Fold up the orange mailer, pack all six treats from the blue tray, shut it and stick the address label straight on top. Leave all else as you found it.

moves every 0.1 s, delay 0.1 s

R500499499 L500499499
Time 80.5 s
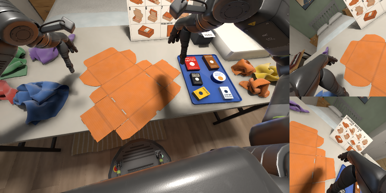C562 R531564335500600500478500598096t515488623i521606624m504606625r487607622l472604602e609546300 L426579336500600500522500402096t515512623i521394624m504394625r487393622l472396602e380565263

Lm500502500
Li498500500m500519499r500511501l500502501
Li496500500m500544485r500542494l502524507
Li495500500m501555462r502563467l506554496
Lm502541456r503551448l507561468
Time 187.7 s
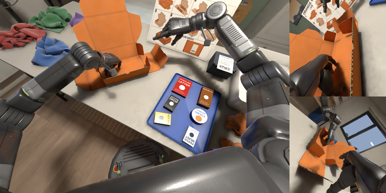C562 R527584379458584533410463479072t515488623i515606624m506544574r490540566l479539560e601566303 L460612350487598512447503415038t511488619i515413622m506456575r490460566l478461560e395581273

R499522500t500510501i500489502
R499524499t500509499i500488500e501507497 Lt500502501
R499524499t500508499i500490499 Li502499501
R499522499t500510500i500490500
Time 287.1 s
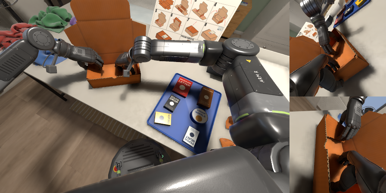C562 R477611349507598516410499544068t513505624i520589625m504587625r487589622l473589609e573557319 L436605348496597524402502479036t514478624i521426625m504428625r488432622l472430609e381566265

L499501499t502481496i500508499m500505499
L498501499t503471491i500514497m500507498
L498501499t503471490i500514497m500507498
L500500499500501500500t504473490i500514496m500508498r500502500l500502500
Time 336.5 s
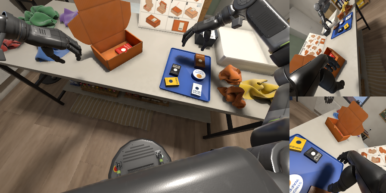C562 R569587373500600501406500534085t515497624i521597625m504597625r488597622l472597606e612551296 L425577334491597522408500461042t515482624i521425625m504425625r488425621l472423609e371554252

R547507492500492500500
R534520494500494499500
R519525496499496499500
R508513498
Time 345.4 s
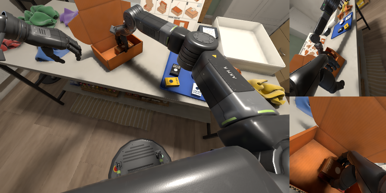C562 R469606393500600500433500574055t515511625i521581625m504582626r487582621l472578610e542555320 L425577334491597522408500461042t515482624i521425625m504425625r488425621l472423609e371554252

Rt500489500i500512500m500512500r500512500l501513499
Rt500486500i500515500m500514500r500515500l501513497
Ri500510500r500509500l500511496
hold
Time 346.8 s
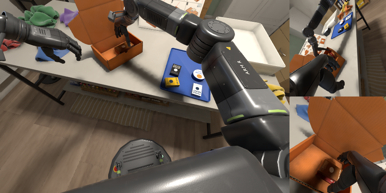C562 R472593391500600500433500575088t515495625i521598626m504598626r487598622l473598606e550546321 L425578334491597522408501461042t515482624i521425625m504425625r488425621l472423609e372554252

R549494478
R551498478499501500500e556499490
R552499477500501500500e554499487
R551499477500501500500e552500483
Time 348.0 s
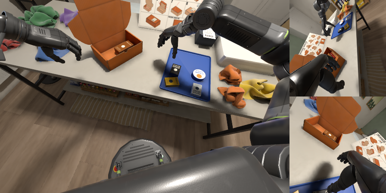C562 R532587363500600501438499578088t515495625i521598626m504598626r487598622l473598606e611546298 L425577334491597522408500461042t515482624i521425625m504425625r488425621l472423609e371554252

R550499478e531500459
R550499477500502500500
R549500477
R550500477499501500500
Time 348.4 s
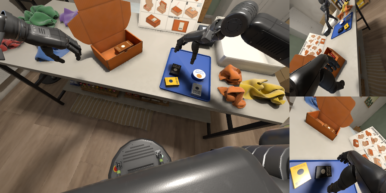C562 R550587355500600500440500580088t515495625i521598626m504598626r487598622l473598606e624546280 L425577334491597522408500461042t515482624i521425625m504425625r488425621l472423609e371554252

R550499478499502500500
R543505480
R531519485
R517525491
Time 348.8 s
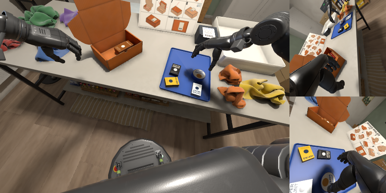C562 R570587346499600500442499581088t515495625i521598626m504598626r487598622l473598606e632547262 L425577334491597522408500461042t515482624i521425625m504425625r488425621l472423609e371554252

R507516496
hold
hold
hold
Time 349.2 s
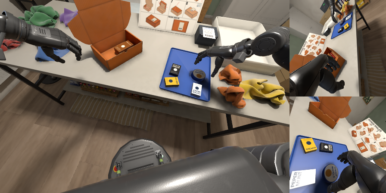C562 R577595343500600500442500581088t515495625i521598626m504598626r487598622l473598606e633547258 L425577334491597522408500461042t515482624i521425625m504425625r488425621l472423609e371554252

hold
R499498500
R498498500
hold
hold
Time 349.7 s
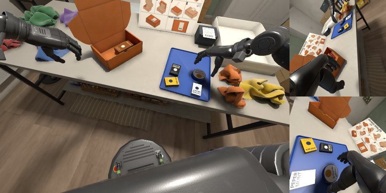C562 R576595343500600500442500581088t515495625i521598626m504598626r487598622l473598606e633547258 L425577334491597522408500461042t515482624i521425625m504425625r488425621l472423609e371554252

hold
R499513500
R498526501
R498529501
R499523500
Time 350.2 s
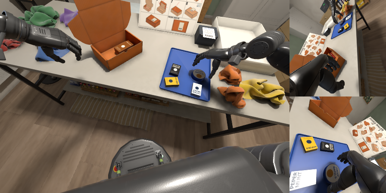C562 R576598343500600500442500581088t515495625i521598626m504598626r487598622l473598606e633547259 L425577334491597522408500461042t515482624i521425625m504425625r488425621l472423609e371554252

R500518499
R500515499
R499508499
hold
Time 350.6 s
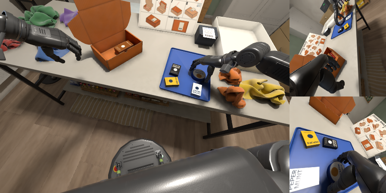C562 R576609344500600500442500581088t515495625i521598626m504598626r487598622l473598606e632548260 L425577334491597522408500461042t515482624i521425625m504425625r488425621l472423609e371554252

hold
hold
Rt500504500i500496500m500496500r500495500l500495502
hold
Rt500504500i500496500m500496500r500495500l500495502
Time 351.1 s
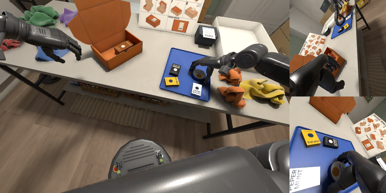C562 R576609344500600500442500581086t515496625i521597626m504597626r487597622l473596606e632548260 L425577334491597522408500461042t515482624i521425625m504425625r488425621l472423609e371554252

Rt500503500i500496500m500495500r500495500l500494501
Rt499504500i500496500r500495500
Ri500496500m500495500r500495500
R500499499t500503500i500496500m500495500r500495500l499501499
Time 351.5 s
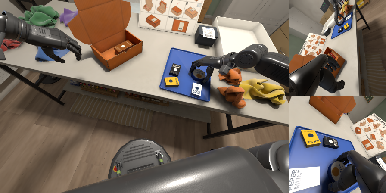C562 R576609344500600500442500581076t516501625i521592626m504592626r487591622l473586610e632548260 L425577334491597522408500461042t515482624i521425625m504425625r488425621l472423609e371554252

Rt500503500i500496500m500495500r500495500l499503498
Ri500496500m500495500r500495500l499503498
Rt500503500i500496500m500500499r500495500l499508498
Rt500498500i500496500r500495500
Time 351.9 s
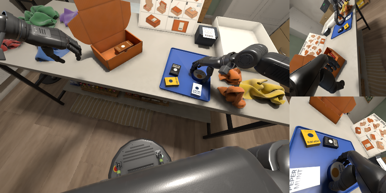C562 R576609344500600500442500581067t515504625i521586626m504587626r488584622l474582611e632548260 L425577334491597522408500461042t515482624i521425625m504425625r488425621l472423609e371554252

Ri500496500r500495500
Rt500506500i500498500m500498500r500499500
Rt500515500i500497500m500496500r500501500
Rt501521499i500494500m500495500
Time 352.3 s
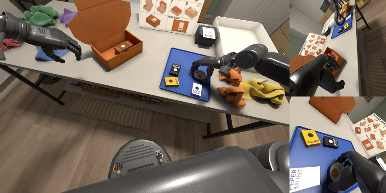C562 R576610344500600500442500581068t515502625i521583626m504587625r487580622l473590609e632548260 L425577334491597522408500461042t515482624i521425625m504425625r488425621l472423609e371554252

Rt500518499r500498500
R499490499t500517499i499491499m501493500
R499476499i499490499
R499461500
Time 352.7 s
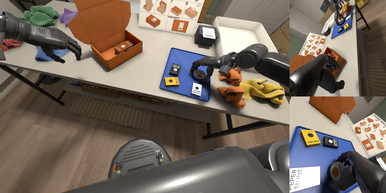C562 R576609344500600500442500581064t516507625i521584626m504587625r487582622l473590609e632548260 L425577334491597522408500461042t515482624i521425625m504425625r488425621l472423609e371554252

R498451499
R486456502
R466475507
R450491511500499499500
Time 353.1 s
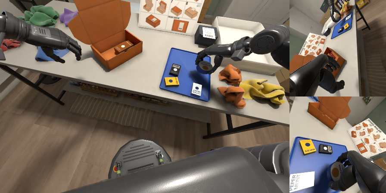C562 R574592344500600500442500581064t516506625i521583625m504586625r487581622l473590609e632547260 L425577334491597522408500461042t515482624i521425625m504425625r488425621l472423609e371554252

R445496512500498499500e483500544
R445496512500498500500e479496545
R444495512
R445496511501499500500
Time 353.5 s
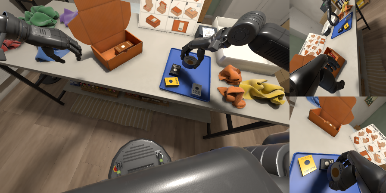C562 R553590349500600500440501580064t516506625i521583625m504586625r487581622l473590609e625547278 L425577334491597522408500461042t515482624i521425625m504425625r488425621l472423609e371554252

R446495512501498500500
R445495512
R446495512500498500500
R445495511
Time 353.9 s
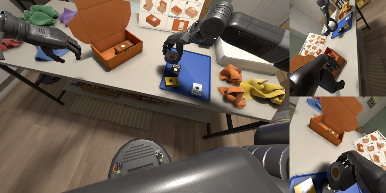C562 R531588354501600500439501579064t516506625i521583625m504586625r487581622l473590609e613546295 L425577334491597522408500461042t515482624i521425625m504425625r488425621l472423609e371554252

R446496511501499501500e457495533
R446496511501499501500t499517499m500493499r501497499e457494529
R446496512501498500500
R447497512
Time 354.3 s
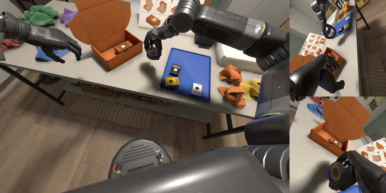C562 R508587360500600500437500578064t516506625i521583625m504586625r487581622l473590609e596544309 L425577334491597522408500461042t515482624i521425625m504425625r488425621l472423609e371554252

R446497512501499500500
R447498512501499501500
R446499511501498501500e447498514
R447499512e446497510
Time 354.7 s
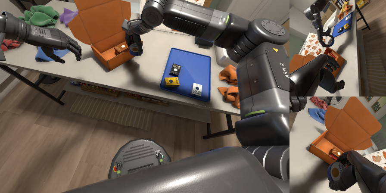C562 R486587365501600500435501576064t515506625i521583625m504586625r488581621l473590609e575544318 L425577334491597522408500461042t515482624i521425625m504425625r488425621l472423609e371554252

R447498512501499500500e443498507
R448499512500499500500e442501503
R449500512e441502498
R458511512501499501500e450507495
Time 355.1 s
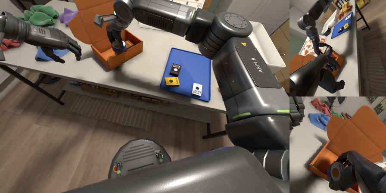C562 R464587370501600499434501575064t515506625i521583625m504586625r488581621l473590609e552543321 L425577334491597522408500461042t515482624i521425625m504425625r488425621l472423609e371554252

R474529511
R490543510
R497546508
R499538505
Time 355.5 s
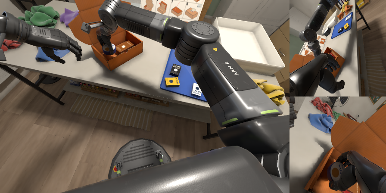C562 R451598375501600499433501574064t515506625i521583625m504586625r488581621l473590609e537549320 L425578334491597522408500461042t515482624i521425625m504425625r488425621l472423609e372554252

R500526502
R500513500
R501505499
hold
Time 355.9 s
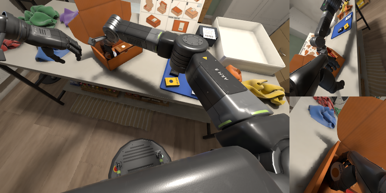C562 R450610376500600500433500574064t515506625i521583625m504586625r488581621l473590609e535556319 L425578334491597522408500461042t515482624i521425625m504425625r488425621l472423609e372554252

hold
Rt498518499
hold
R503498499
hold
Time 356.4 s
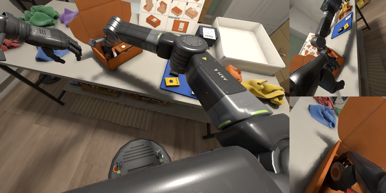C562 R450610377500600500433500575064t515506625i521583625m504586625r488581621l473590609e535556319 L425578334491597522408500461042t515482624i521425625m504425625r488425621l472423609e372554252

R503499500
hold
hold
hold
